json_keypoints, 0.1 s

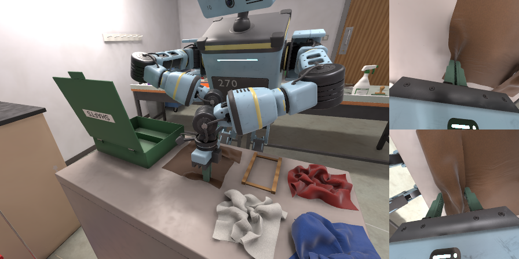R 354 -27 18, 5 0 -100, 100 0 5, 50. L 524 25 13, 0 0 -100, -100 1 0, 2. Base. Camera 946 226 420, -78 -44 -44, -47 88 -5
{"right": {"points": [347.4, -27.3, 137.6, 318.7, -26.8, 16.0, 388.4, -26.9, 19.5]}, "left": {"points": [524.5, 24.3, 133.4, 513.2, 24.7, 13.5, 535.5, 24.5, 13.4]}, "base": [0.0, 0.0, 0.000]}

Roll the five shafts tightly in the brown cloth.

{"right": {"points": [338.9, -26.3, 138.0, 319.0, -26.3, 15.1, 385.0, -26.4, 22.3]}, "left": {"points": [524.7, 24.4, 133.2, 512.1, 24.8, 13.2, 537.0, 24.6, 13.2]}}
